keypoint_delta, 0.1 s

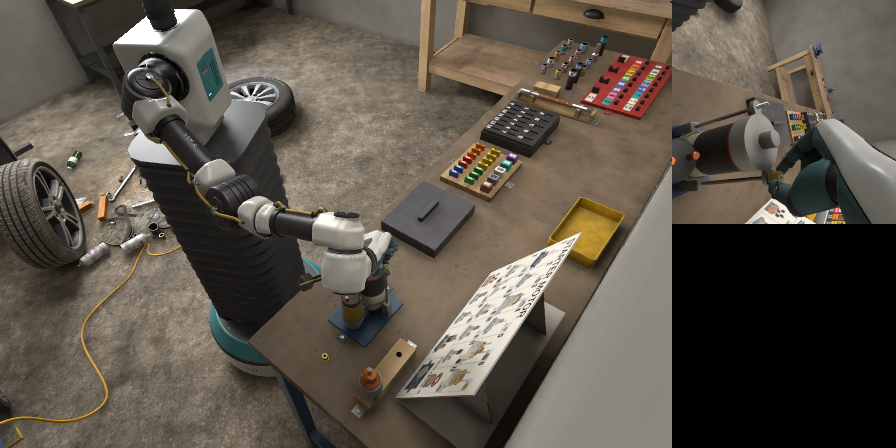R 32 769 578, 46 88 12, 0 -13 99, 1, tips 17 36 124, 16 59 125, 7 46 63, -10 42 56, -22 42 50. Base. Camera 970, -7 73 68, 100 10 0

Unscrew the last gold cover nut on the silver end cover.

R498502495506495515503496506t499513495i502486495m500500500r500500500l500500500 B500500500
